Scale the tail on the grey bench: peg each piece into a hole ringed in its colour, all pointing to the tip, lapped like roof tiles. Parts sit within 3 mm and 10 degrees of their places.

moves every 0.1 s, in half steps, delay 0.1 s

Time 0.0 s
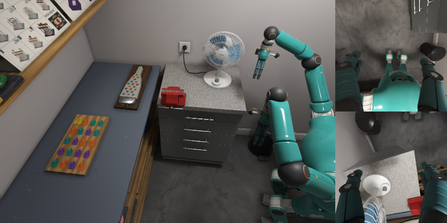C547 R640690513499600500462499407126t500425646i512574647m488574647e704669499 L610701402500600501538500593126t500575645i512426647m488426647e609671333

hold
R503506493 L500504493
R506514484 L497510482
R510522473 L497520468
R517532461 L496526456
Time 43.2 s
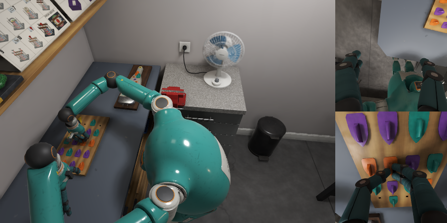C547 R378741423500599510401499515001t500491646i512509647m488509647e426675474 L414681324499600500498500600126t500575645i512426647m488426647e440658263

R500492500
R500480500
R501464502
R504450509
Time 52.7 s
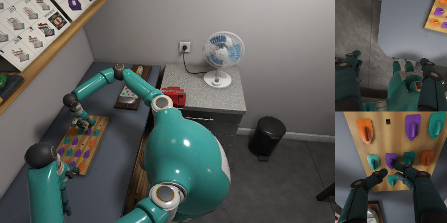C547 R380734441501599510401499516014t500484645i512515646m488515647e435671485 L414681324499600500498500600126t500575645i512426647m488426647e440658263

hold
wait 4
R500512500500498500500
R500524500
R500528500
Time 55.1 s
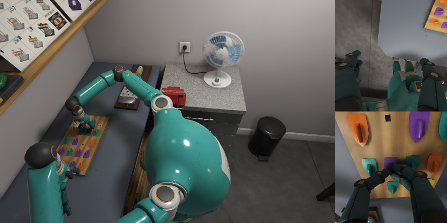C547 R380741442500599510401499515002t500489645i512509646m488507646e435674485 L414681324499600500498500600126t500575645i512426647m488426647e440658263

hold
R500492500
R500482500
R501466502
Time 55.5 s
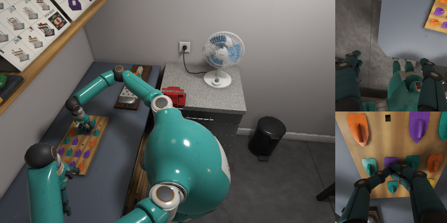C547 R380740442500599510401499515001t500490645i512509647m488507647e435673486 L414681324499600500498500600126t500575645i512426647m488426647e440658263

R503454508
R510444525
R521442544e538470527 Le500500500
R533452565
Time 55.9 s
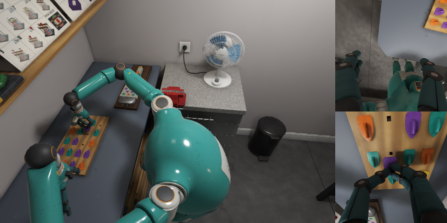C547 R382729445500599510401499515001t500490645i512509647m488507647e440668489 L414681324499600500498500600126t500575645i512426647m488426647e440658263

R539466580500498500500
R542480588
R544492591
R544498591
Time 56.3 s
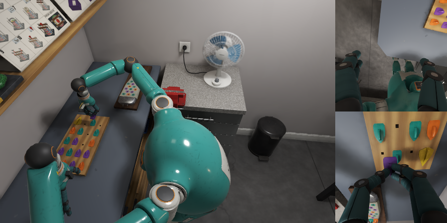C547 R391723463500600510401498514001t500490645i512509647m488507647e455667500 L414681324499600500498500600126t500575645i512426647m488426647e440658263

R544500591
R544500591
R544500591
R544500591
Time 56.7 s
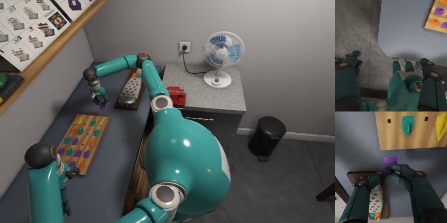C547 R400723481500600510401498514001t500490645i512509647m488507647e468666505 L414681324499600500498500600126t500575645i512426647m488426647e440658263

R544500591
R544500591
R544500591
R544500591
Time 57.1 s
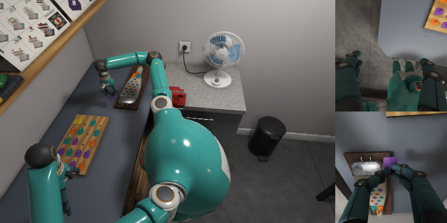C547 R411723504500600510401498514001t500490645i512509647m488507647e486665509 L414681324499600500498500600126t500575645i512426647m488426647e440658263

R546500590e547504504
R546500590e541506503
R544500591
R544502591
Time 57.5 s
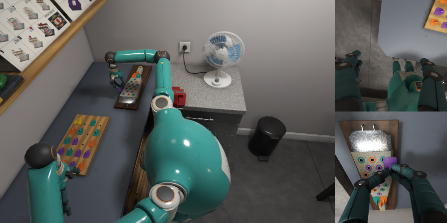C547 R421723524499600510401498514001t500490645i512509647m488507647e496665509 L414681324499600500498500600126t500575645i512426647m488426647e440658263

R544500591502498499500
R544500591
R543500589
R541504583
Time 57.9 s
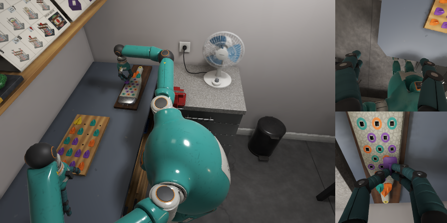C547 R429723542500600510401498513001t500490645i512509647m488507647e499665509 L414681324499600500498500600126t500575645i512426647m488426647e440658263

R536508572
R528510556
R520514542
R513514525
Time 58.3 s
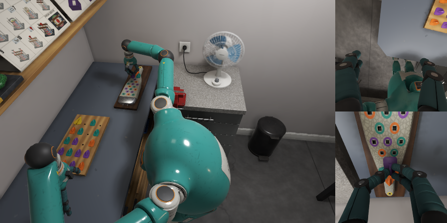C547 R437724558500600510401498513001t500490645i512509647m488507647e498665509 L414681324499600500498500600126t500575645i512426647m488426647e440658263

R506512513
hold
R500502500
hold
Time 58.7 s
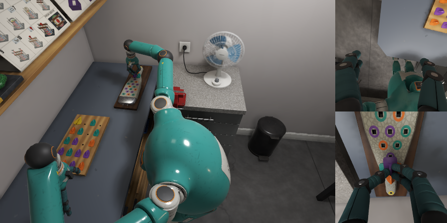C547 R439727562500599510401498513001t500490645i512509647m488507647e497665509 L414681324499600500498500600126t500575645i512426647m488426647e440658263

hold
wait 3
R500508500498500501500
R500514500498502501500
R500518500498502501500
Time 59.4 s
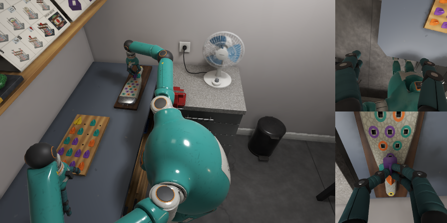C547 R439728562499600510401498514001t500490645i512509647m488507647e497665509 L414681324499600500498500600126t500575645i512426647m488426647e440658263

R500520500498502501500
R500518500
R500514500
R500510500
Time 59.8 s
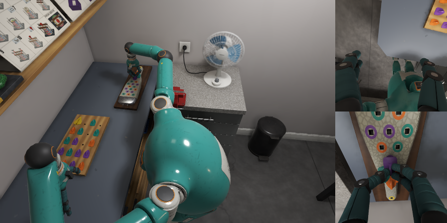C547 R439732562499600509401497515001t500490645i512509647m488507647e497666509 L414681324499600500498500600126t500575645i512426647m488426647e440658263

R500508500
hold
hold
hold
R500502500t500502499i500498499m500498499
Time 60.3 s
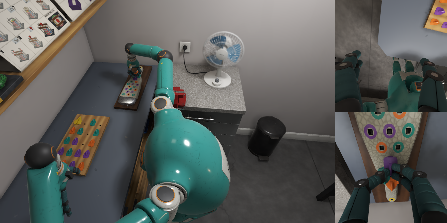C547 R439733562499600509401497514001t500489645i512509647m488507646e497666509 L414681324499600500498500600126t500575645i512426647m488426647e440658263

R500500500t500500501i500499500m500500501
Rt500499500i500502500m500502500
Rt500497500i500503500m500503500
Rt500496500i500504500m500504500
Rt500496500i500504500m500505500
Rm500505500
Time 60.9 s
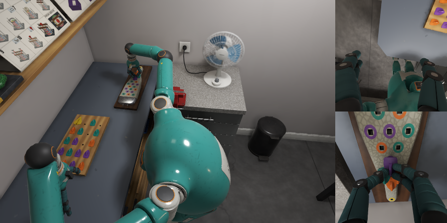C547 R439733562499600509401497514008t500486646i512512647m488509646e497666509 L414681324499600500498500600126t500575645i512426647m488426647e440658263

Rt500500499m500505501
R498498501m500505501
R498492501
R499482498m500504501
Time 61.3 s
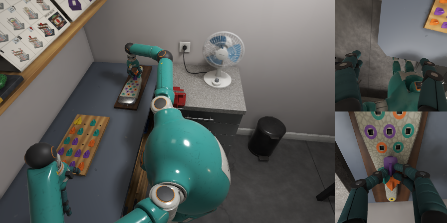C547 R439732562499600509401497515011t500485645i512514647m488512646e497666509 L414681324499600500498500600126t500575645i512426647m488426647e440658263

R495476482i500501500
R486474463t500499501e516500498
R477480440e519502499
R471490420e519502499
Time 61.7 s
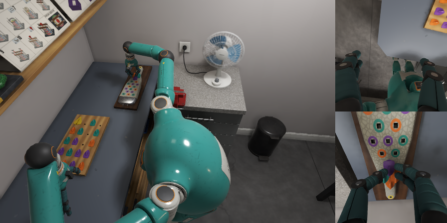C547 R437727556499600509401497514013t500484645i512515647m488515647e499665509 L414681324499600500498500600126t500575645i512426647m488426647e440658263

R469494407
R467496401
R465500398
R462500397
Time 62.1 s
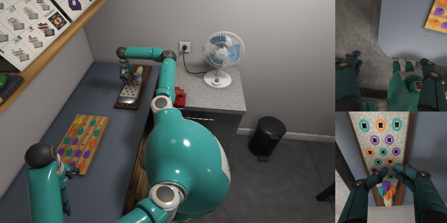C547 R429726532499600510401497514014t500484646i512515647m488515647e502665508 L414681324499600500498500600126t500575645i512426647m488426647e440658263

R463500399
R465500398
R465500398
R463500399500500500500
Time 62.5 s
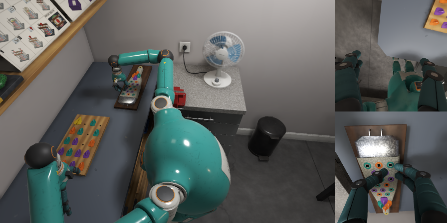C547 R422726512499600510401498514014t500484646i512515647m488515647e498664509 L414681324499600500498500600126t500575645i512426647m488426647e440658263

R463500399
R463500399
R465500398
R465500398
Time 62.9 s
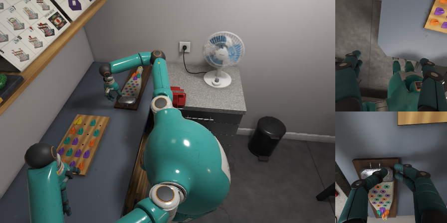C547 R414726490499599510401498514014t500484646i512515647m488515647e486665509 L414681324499600500498500600126t500575645i512426647m488426647e440658263

R463500399
R463500399e419500479
R463500399
R463498399
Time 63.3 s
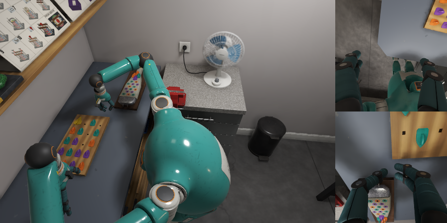C547 R406726467499599510401498514014t500484646i512515647m488515647e469666505 L414681324499600500498500600126t500575645i512426647m488426647e440658263

R466502399
R466500399
R465500398
R464504400e421498436
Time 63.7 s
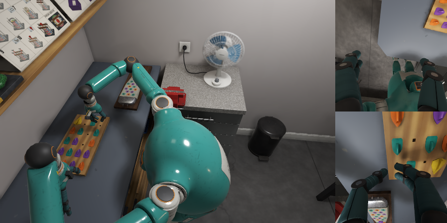C547 R398726444500599510401498514014t500484646i512515647m488515647e450667496 L414681324499600500498500600126t500575645i512426647m488426647e440658263

R467510408
R472518422500500500500
R480528443
R486532463
